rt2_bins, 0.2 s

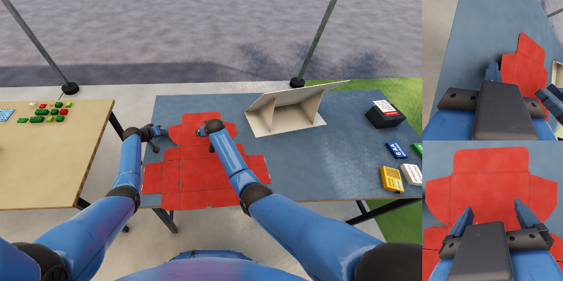R 707 20 834, 58 16 -80, 27 -96 1, 94. L 725 250 801, 63 -34 -69, 8 -86 50, 0. Base. Head 0 54. Camera 103 0 1585, 59 0 -81, 0 -100 0

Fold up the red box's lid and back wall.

0 94 119 129 130 123 130 1 128 128 128 128 128 128 255 128 128 128 128 128
